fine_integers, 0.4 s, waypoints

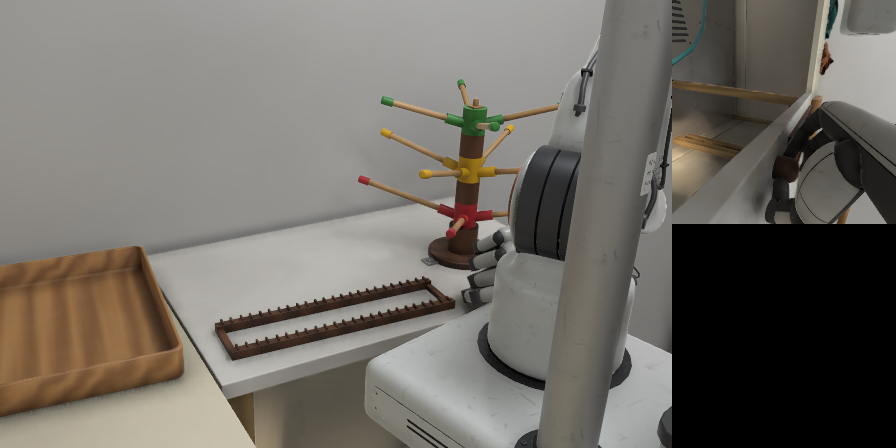R 375 -249 9, 81 14 -58, -17 98 0, 13, tips 24 42 154, 25 90 156, 9 62 93, -14 58 83, -30 58 75. Base. Camera -327 658 617, 70 -59 -40, -64 -77 2
37522,-24910,938,-1925,21773,966,1307,2403,4161,15431,2473,9035,15620,919,6161,9324,-1364,5815,8325,-3043,5841,7548,0,0,0

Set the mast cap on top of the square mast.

37497,-24927,3907,-2306,21694,776,22,2501,5251,15074,2602,7961,15176,919,6358,8919,-1475,5977,8051,-3037,5930,7291,-9,0,0
